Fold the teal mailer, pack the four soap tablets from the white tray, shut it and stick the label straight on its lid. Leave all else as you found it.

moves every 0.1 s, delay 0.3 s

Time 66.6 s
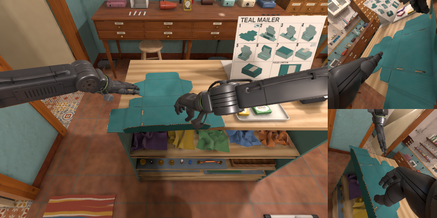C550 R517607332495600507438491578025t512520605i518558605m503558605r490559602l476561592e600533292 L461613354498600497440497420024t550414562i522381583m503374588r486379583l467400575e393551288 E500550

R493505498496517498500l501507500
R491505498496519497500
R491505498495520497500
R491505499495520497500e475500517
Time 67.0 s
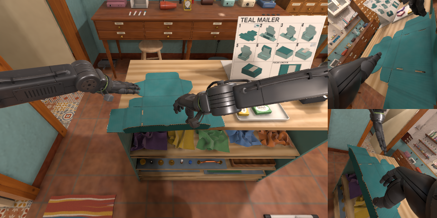C550 R517608332495600506442493581039t512514605i518565605m503566605r490566602l477568592e599533293 L461613354498600497440497420024t547413562i523380582m503371585r485379582l467399575e393551288 E500550

R492505499495520498500e474500516
R492507498495519498500
R494515498497515498500
R497524498
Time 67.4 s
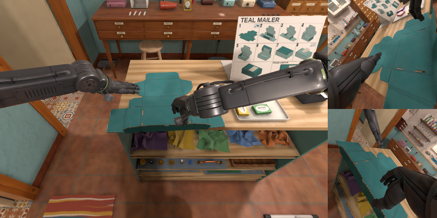C550 R514609331499600501460499592046t512510605i518569605m503569605r490569602l477571592e593534297 L461613354498600497440497420024t547413562i523380582m503371585r485379582l467399574e393551288 E500550

R499532499
R500533499500501500500
R501525499
hold
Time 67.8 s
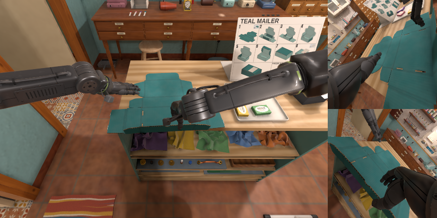C550 R512616331501600497477503597046t512510605i518569605m503569605r490570602l477571592e586537302 L461615354498600497440497420024t547413562i523380582m503371585r485379582l467399574e393551288 E500550

hold
hold
hold
R500500499
